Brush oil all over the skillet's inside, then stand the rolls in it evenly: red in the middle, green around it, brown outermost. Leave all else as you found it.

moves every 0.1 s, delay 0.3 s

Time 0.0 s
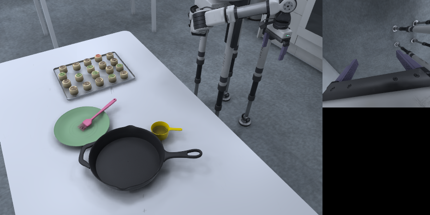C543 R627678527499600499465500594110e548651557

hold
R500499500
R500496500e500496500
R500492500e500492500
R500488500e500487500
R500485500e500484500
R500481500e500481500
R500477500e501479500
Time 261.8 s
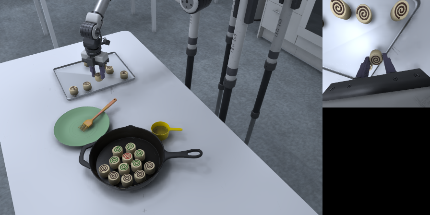C543 R427697511500600500594500466036e463596583

R536500439501509500500
R537500439500510500500
R536500439499510500500
R536500439500510500500
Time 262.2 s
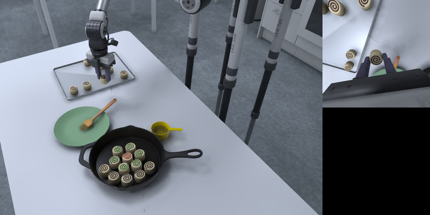C543 R439690490500600500590500456036e456593571

R536500439500510500500
R536499439500510500500
R536499439499510500500
R536499439499509500500
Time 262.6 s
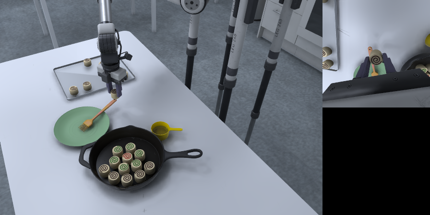C543 R454690466500600501583500445036e447595549

R536500439500509500500
R536499439500510500500
R537499439500510500500
R536499439499510500500
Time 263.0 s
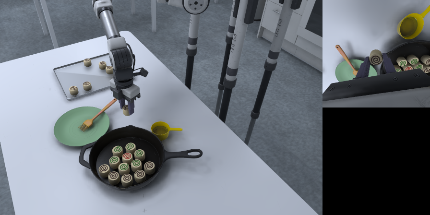C543 R468690441500600500575500434036e444598522

R533505444499509500500
R528515453499507500500
R519520468500505500500
R509515485
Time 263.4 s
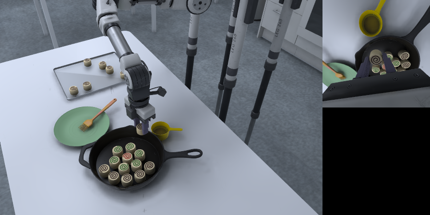C543 R483690416500600501565501424036e450602496

R501508497
R499503501499500500500
hold
hold
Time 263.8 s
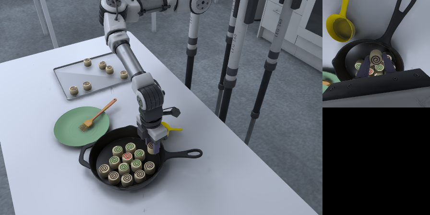C543 R492696402500600501559501419036e457608481

R499509499
R498519499
R498526499
R499525499
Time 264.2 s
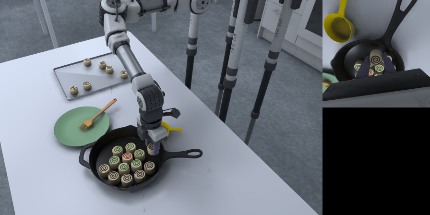C543 R491697403500600500559500419036e457608481

R500520500
R500513500
R500507500
hold
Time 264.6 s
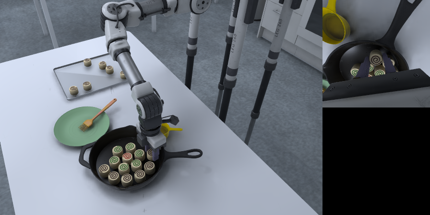C543 R491706402500600500559500419036e457613480

R500501500
hold
hold
hold
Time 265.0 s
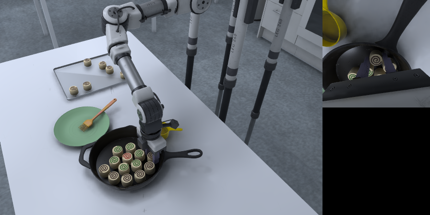C543 R491709402500600500559500419036e458615479

R500500500500500500507
hold
hold
hold
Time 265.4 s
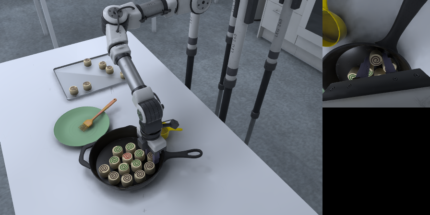C543 R491709402500600500559500419036e458615479

hold
hold
hold
hold
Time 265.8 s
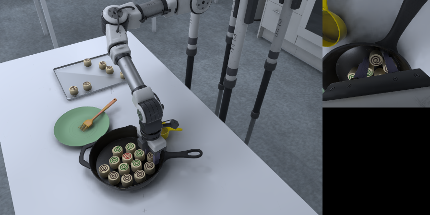C543 R491709402500600500559500419043e458615479

hold
R500498500
R500491500
R499471501
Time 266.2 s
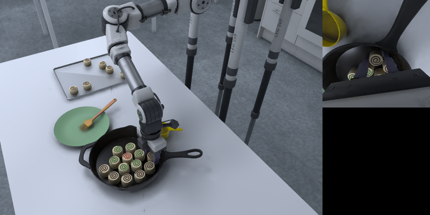C543 R491709402500600500559500419043e458615479

R495458507e491480515
R483463523500499500500e484479529
R470479540500498500500
R462492550500497500500
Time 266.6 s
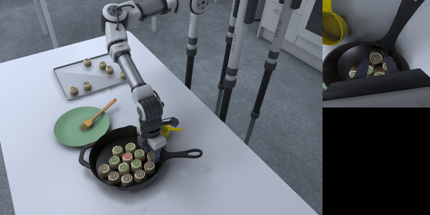C543 R491704402500600500559500419043e457613480

R460498552
R460501553501498500500
R459501553501497500500
R459500553500497500500
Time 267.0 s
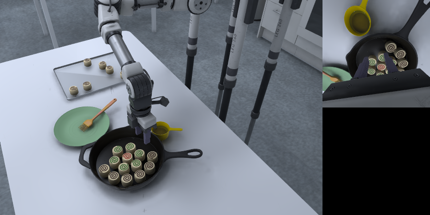C543 R481694415500600499561500421043e450605496

R460500553500497500500
R460500553
R460501553501498500500
R460501553500497500500
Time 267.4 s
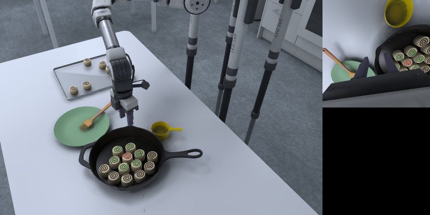C543 R464694437500600500564500423043e444602519

R460500553500497500500
R459500553500497500500
R459500553
R460500553500498500500
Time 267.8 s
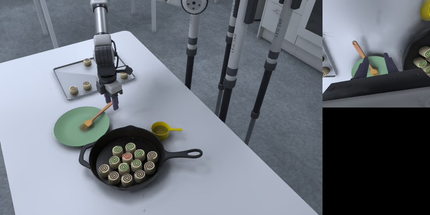C543 R448694458500600500566500425043e445599542

R460500553501497500500
R460500553501497500500
R461503550500498500500
R467512544500498500500
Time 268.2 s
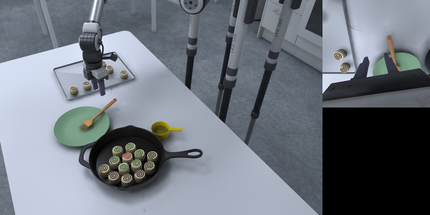C543 R432694480500600499569500427043e450597561

R475519534
R486516518
R495510505
hold
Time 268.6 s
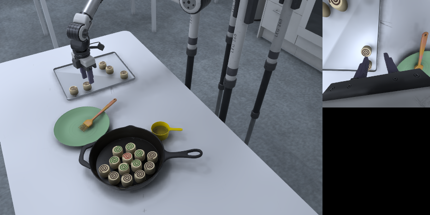C543 R416696500500600500571500430043e456599573

hold
R500500500
hold
hold
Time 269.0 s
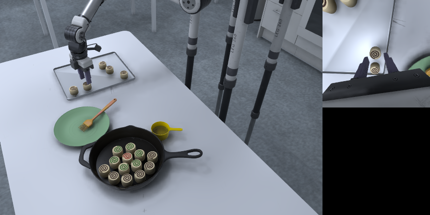C543 R413700504500600500572500430043e456602574

R499507500
R498517501
R499521501
R500519501
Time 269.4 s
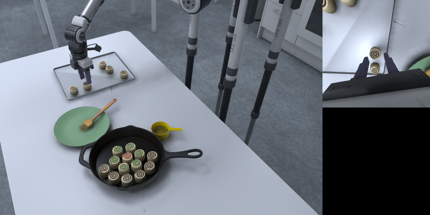C543 R413701504500600500572500430043e456602574

R500511500
hold
hold
hold
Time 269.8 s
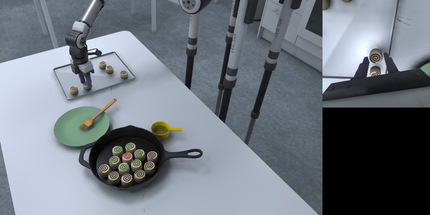C543 R413707505500600500572500430043e455606573

R500500500500500500492
hold
hold
hold
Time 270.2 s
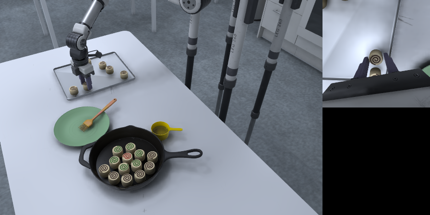C543 R412709505500600500572500430043e455607573

hold
hold
hold
hold
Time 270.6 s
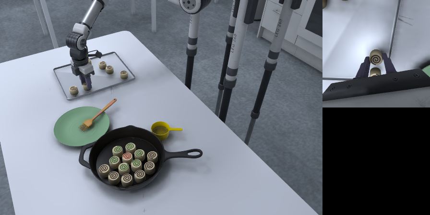C543 R412709505500600500572500430036e455607573

hold
hold
hold
R500498500
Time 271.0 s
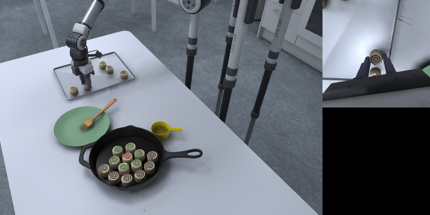C543 R413709505500600500572500430036e455607573

R500495500
R500488500
R501478499
R505460494500499500500
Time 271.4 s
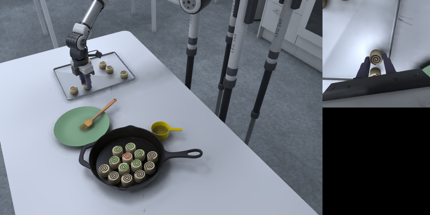C543 R413708505500600500572500430036e455607573

R513453485500498500500
R526465469500497500500
R536485456500496500500
R541497448500495500500
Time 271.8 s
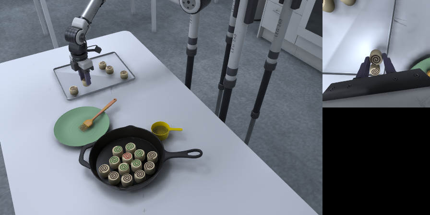C543 R413700504500600500572500431036e456601574

R541499448500495500500
R542499448500495500500
R542499449500495499500
R542500448500494499500e486506458
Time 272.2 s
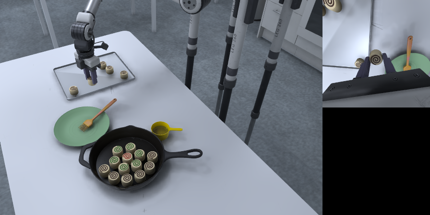C543 R426690488500600500576501435036e454595567

R542500449500495500500e488507456
R542500449500495500500
R542499449499495500500
R541499448499495500500
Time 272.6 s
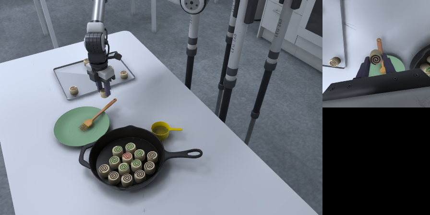C543 R443690468500600500580500440036e448595551

R542499449500495500500
R542499449500495499500
R542499449500495499500
R541499448500495500500
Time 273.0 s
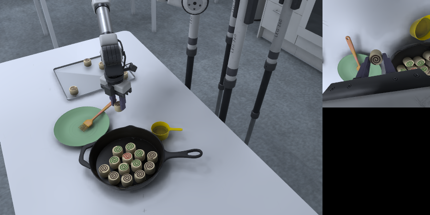C543 R460690447499600500584500446036e444597530

R539502451500495500500
R534512458499496500500
R525519469499497500500
R513518484
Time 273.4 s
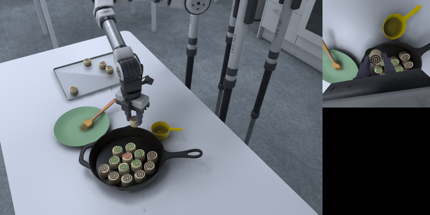C543 R477690426500600501588500452036e447600506

R504510495
R500504500
hold
R499500500
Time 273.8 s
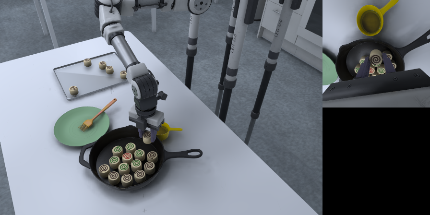C543 R487695413500600500590500456036e452606491

hold
hold
hold
R500509500
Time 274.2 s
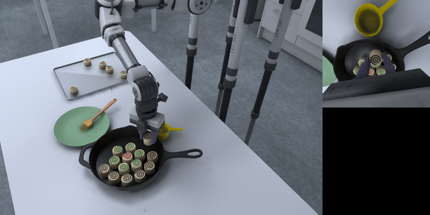C543 R487696413500600500590500456036e452606491

R500519500
R500526500
R500526500
R500521500
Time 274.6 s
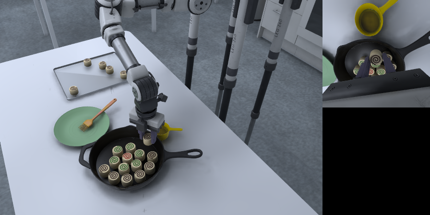C543 R487697413500600500590500456036e452607491

R500514500
R500506499
R500502500
R500501500
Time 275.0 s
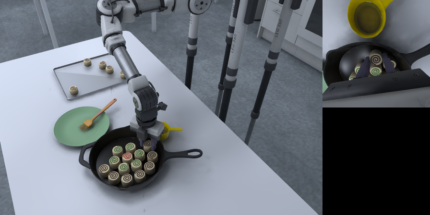C543 R487707413500600500590500456036e452613489

hold
hold
R500500500500500500508
hold
